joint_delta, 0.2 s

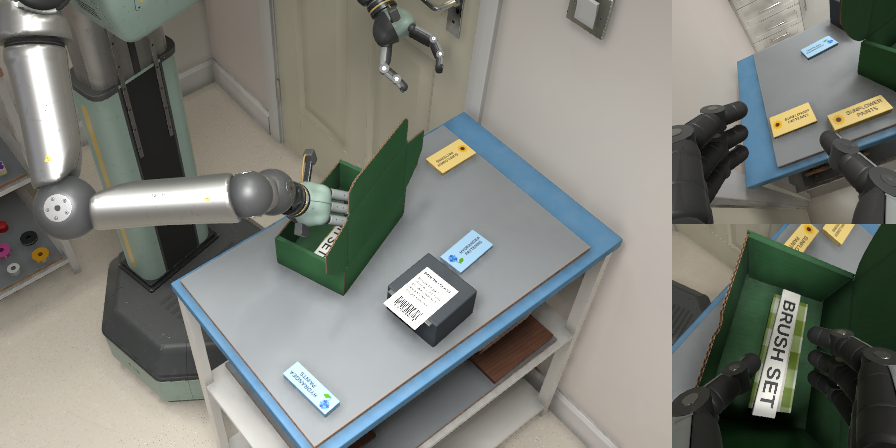R joints 41 33 -55 97 -67 -13 100, 478 -2 895, 1 61 -79, 86 40 31, 43, tips 0 -31 145, 23 29 146, 0 30 147, -23 29 147. L joints -41 16 37 128 -48 -13 99, 402 365 947, 83 -23 -50, -45 -82 -36, 66, tips 0 43 145, 23 -41 147, 0 -41 147, -23 -41 147. Torso joints 826. Base. Camera 1158 -767 2137, -41 47 -78, 76 65 0

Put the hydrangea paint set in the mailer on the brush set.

R469560540583517467585502t500499500i500501500m500501500r500501500 L500500500500500499500501t500499500i500500500m500500500r500500500 B500500500
